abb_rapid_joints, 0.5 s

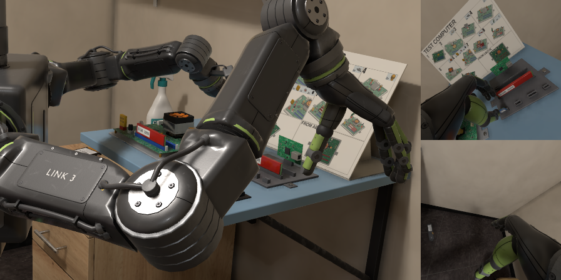R joints 90 43 -50 94 -116 104 -141, 539 -241 993, 0 0 -100, 100 0 0, 96, tips 15 -12 123, 21 106 124, 4 106 125, -13 107 122, -28 104 102. L joints 77 69 -62 116 53 -94 70, 488 366 861, 6 3 -100, -86 -51 -7, 28, tips 15 -25 124, 24 -68 125, 6 -68 125, -10 -40 66, -22 -39 59. Torso joints 228. Base. Camera 232 -997 1253, 14 95 -28, 99 -13 7
T_ROB_R: MoveAbsJ [90.4,43.0,-50.3,94.4,-115.6,103.5,-140.8], vmax, fine, tool0;
T_ROB_R: g_MoveTo 96.0;
T_ROB_R: Set_thumb [15.0,-12.0,123.1];
T_ROB_R: Set_index [21.1,105.6,124.2];
T_ROB_R: Set_middle [4.0,106.3,125.3];
T_ROB_R: Set_ring [-12.5,106.7,121.6];
T_ROB_R: Set_little [-28.1,104.4,102.2];
T_ROB_L: MoveAbsJ [76.9,68.9,-61.8,116.0,53.1,-93.8,69.9], vmax, fine, tool0;
T_ROB_L: g_MoveTo 28.0;
T_ROB_L: Set_thumb [15.3,-25.1,124.5];
T_ROB_L: Set_index [23.8,-68.0,125.1];
T_ROB_L: Set_middle [6.2,-68.1,125.3];
T_ROB_L: Set_ring [-9.9,-39.8,65.8];
T_ROB_L: Set_little [-21.5,-39.2,59.4];
Set_torso [228.0];
Set_base [0.0,0.0,0.0];

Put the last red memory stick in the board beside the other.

T_ROB_R: MoveAbsJ [91.1,42.7,-50.2,94.0,-115.3,104.1,-141.0], vmax, fine, tool0;
T_ROB_L: MoveAbsJ [80.0,52.2,-66.1,101.4,46.0,-94.8,70.1], vmax, fine, tool0;
T_ROB_L: Set_thumb [15.3,-25.0,124.0];
T_ROB_L: Set_index [24.1,-68.3,125.1];
T_ROB_L: Set_middle [6.2,-68.0,125.3];
T_ROB_L: Set_ring [-10.0,-39.8,65.7];
T_ROB_L: Set_little [-21.4,-38.8,59.7];
Set_torso [223.2];
